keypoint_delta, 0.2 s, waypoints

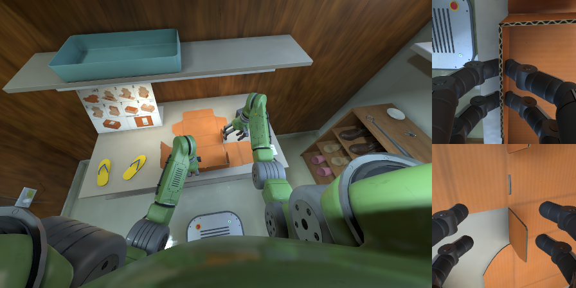R 91 679 459, -33 94 -5, -93 -33 -14, 66, tips 18 -41 146, 18 41 146, -18 41 147, -18 -41 147. L -116 719 273, 1 100 1, -15 -1 99, 0, tips 19 5 145, 18 -7 145, -18 -6 146, -18 6 146. Base. Camera 789, 0 86 51, 100 0 0

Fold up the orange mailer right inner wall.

R570504487476498495489489495t500501501i500500500m500500500r500500500 L501502500498500504499500495t500479487i500534477m500534477r500463475 B500500500
